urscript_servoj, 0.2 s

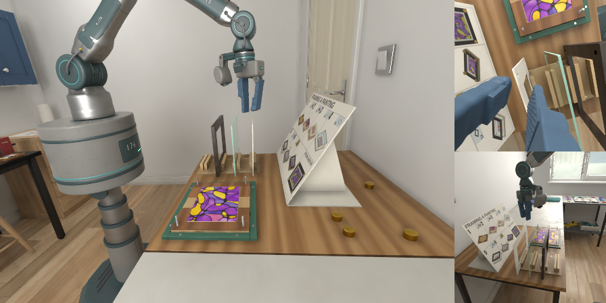R joints 5 42 86 -3 53 -60, 650 -63 246, -1 -4 -100, -84 55 -1, 24. Torso joints 269. Base. Camera 677 -810 352, -13 94 -32, 99 11 -8
servoj([0.0856, 0.7269, 1.4952, -0.0472, 0.9260, -1.0481])
rq_move(186)
set_torso([0.269])
set_base([0.000, 0.000, 0.0000])

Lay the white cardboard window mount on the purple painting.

servoj([0.0218, 0.7249, 1.4967, -0.0245, 0.9191, -1.3034])
set_base([0.000, 0.000, 0.0001])
